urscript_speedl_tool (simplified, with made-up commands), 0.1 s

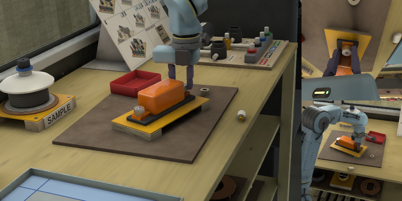R 62 403 1081, -1 100 0, 95 1 -31, 30. Camera 1331, -2 38 93, 100 6 0

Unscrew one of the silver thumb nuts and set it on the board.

speedl(in_tool([-0.027, -0.003, -0.001, -0.01, 0.01, 1.99]), a=5)
rq_move(121)
